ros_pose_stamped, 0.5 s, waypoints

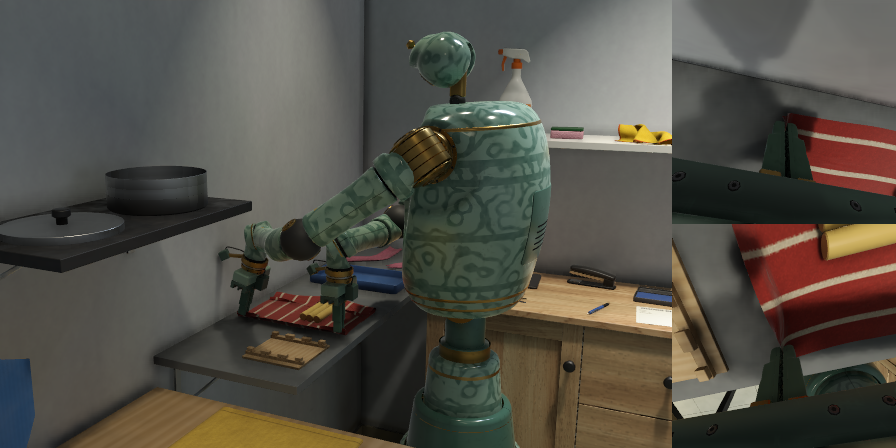R 284 127 26, 1 -1 -100, 0 -100 1, 2. L 563 127 27, 27 0 -96, -1 -100 0, 2. Base. Camera -453 1641 652, 43 -88 -21, -90 -44 0
right_pose: {position: {x: 0.2842, y: 0.1274, z: 0.0256}, orientation: {x: 1.000, y: 0.001, z: 0.005, w: 0.003}}
right_gripper: {position: 0.0018}
left_pose: {position: {x: 0.5632, y: 0.1268, z: 0.0272}, orientation: {x: 0.991, y: -0.003, z: 0.134, w: 0.001}}
left_gripper: {position: 0.0018}
base: {forward: 0.0000, left: 0.0000, turn_left: 0.000}

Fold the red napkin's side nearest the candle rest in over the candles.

right_pose: {position: {x: 0.2846, y: 0.1247, z: 0.0293}, orientation: {x: 1.000, y: 0.001, z: 0.004, w: 0.004}}
right_gripper: {position: 0.0000}
left_pose: {position: {x: 0.5628, y: 0.1241, z: 0.0315}, orientation: {x: 0.991, y: -0.003, z: 0.134, w: 0.001}}
left_gripper: {position: 0.0000}
base: {forward: 0.0000, left: -0.0001, turn_left: 0.000}
